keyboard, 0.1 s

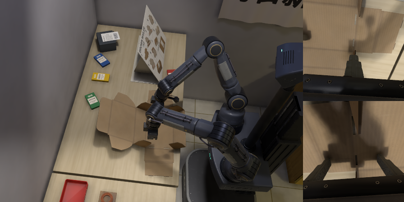R 101 1469 987, -20 98 1, -3 0 -100, 110. L 78 1363 751, -1 100 0, -3 0 -100, 0. Base. Camera 1485, 5 81 58, 100 -6 0

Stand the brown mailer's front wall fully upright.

L> d23 w3
